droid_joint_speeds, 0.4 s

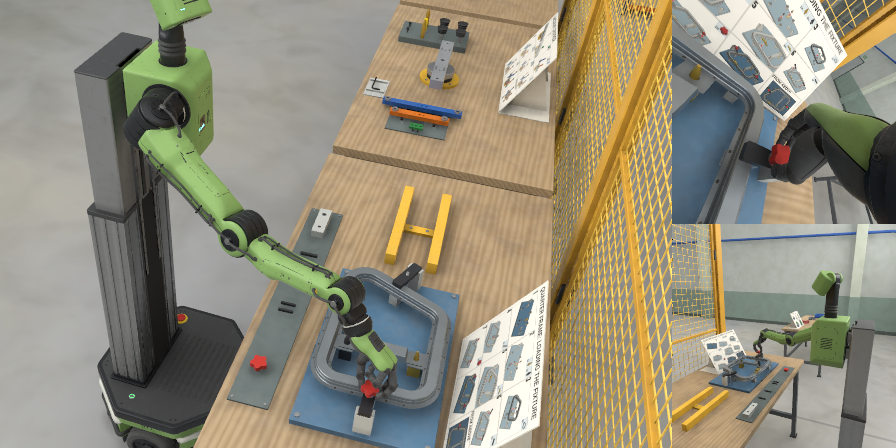R joints 57 22 34 -54 -7, 717 -452 104, -5 -27 -96, 97 -22 1, 28, tips 15 24 124, 24 65 125, 6 70 126, -11 43 56. Torso joints 777. Base. Camera 824 -1492 1403, -16 76 -63, 96 28 8

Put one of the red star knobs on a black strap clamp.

[0.12, 0.04, -0.23, 0.00, 0.94, 0.86, 0.000, 0.000, 0.000, 0.000, 0.000, 0.000, 0.000, 0.000, 0.000, 0.000, 0.000, 0.000, 0.000, 0.000, 0.000, 0.000]
